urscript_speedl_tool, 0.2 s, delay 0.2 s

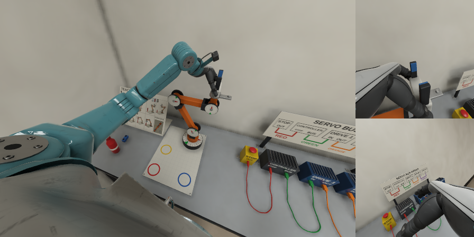R 442 413 -2, -20 49 85, 97 -4 26, 96, tips 15 -12 123, 21 106 124, 4 106 125. L 173 272 481, 58 80 -16, -28 0 -96, 95, tips 16 9 124, 21 -102 125, 4 -101 126. Base. Head 32 44. Camera 735, 0 70 71, 100 0 0

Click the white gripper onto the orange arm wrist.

speedl(in_tool([0.000, 0.000, 0.000, 0.00, 0.00, 0.00]), a=5) # right
rq_move(0) # right
set_thumb([0.000, 0.000, 0.000]) # right
set_index([0.000, 0.000, 0.000]) # right
set_middle([0.000, 0.000, 0.000]) # right
speedl(in_tool([-0.038, 0.001, -0.125, 0.00, -0.09, 0.01]), a=5) # left
rq_move(0) # left
set_thumb([0.000, 0.000, 0.000]) # left
set_index([0.000, 0.000, 0.000]) # left
set_middle([0.000, 0.000, 0.000]) # left
set_base([0.000, 0.000, 0.00])
set_head([0.00, 0.00])
